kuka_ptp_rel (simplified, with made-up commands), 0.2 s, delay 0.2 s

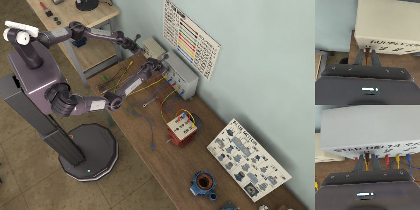R joints 44 0 -20 51 -8 -57 25, 768 -113 160, 59 2 -80, 3 -100 0, 23. L joints 71 18 -103 42 -30 -16 113, 758 193 84, 62 2 -79, 3 -100 0, 23. Torso joints 833. Base. Camera 128 -934 1520, 27 40 -87, 82 -57 0

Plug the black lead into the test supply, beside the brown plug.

R: PTP_REL {A1 -1.44, A2 0.48, A3 0.17, A4 3.40, A5 -0.28, A6 -1.86, A7 0.22}
L: PTP_REL {A1 0.73, A2 2.59, A3 0.31, A4 4.93, A5 -0.69, A6 -2.11, A7 0.88}
